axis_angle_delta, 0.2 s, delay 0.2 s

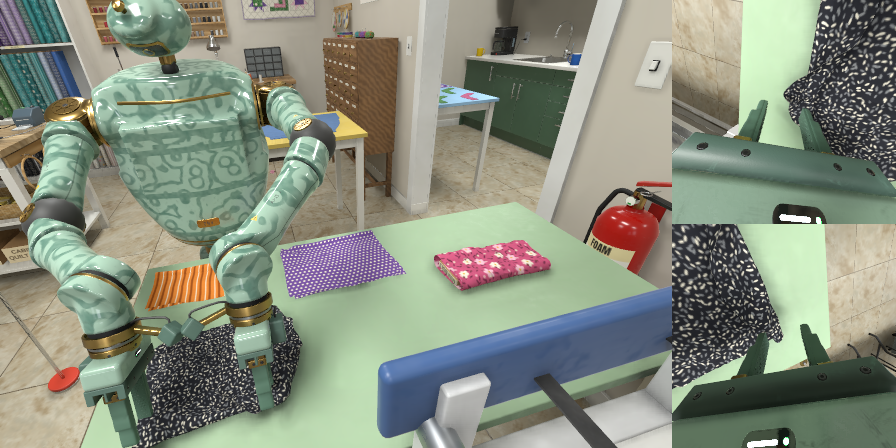R 689 -69 854, 37 0 -93, 93 -1 37, 45. L 689 119 854, 37 0 -93, -93 0 -37, 45. Base. Camera 1028 171 1338, -84 19 -51, 25 97 -5

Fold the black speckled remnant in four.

right position: -3.7 -0.9 5.6; rotation: -0.07 1.00 0.00 5.5
left position: -3.8 1.0 5.6; rotation: -0.04 1.00 0.00 5.1
